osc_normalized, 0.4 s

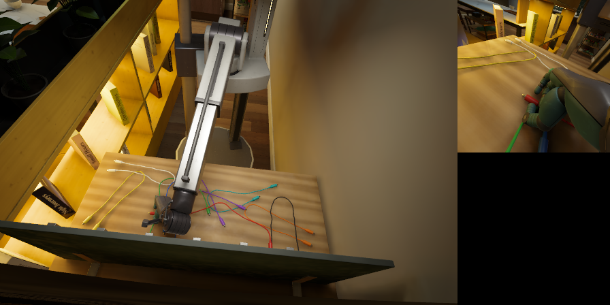R 656 -327 -1, 1 -43 -90, -100 -4 0, 9, tips 18 28 104, 18 67 105, 6 36 87, -8 32 78, -19 32 70. Base. Camera 1011 -161 899, -57 15 -81, 12 99 9

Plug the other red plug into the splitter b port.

[0.000, -0.003, -0.017, 0.000, 0.000, 0.000, 0.83, 0.000, 0.000, 0.000, 0.000, 0.000, 0.000, 0.000, 0.000, 0.000, 0.000, 0.000, 0.000, 0.000, 0.000, 0.000, 0.000, 0.000, 0.000]
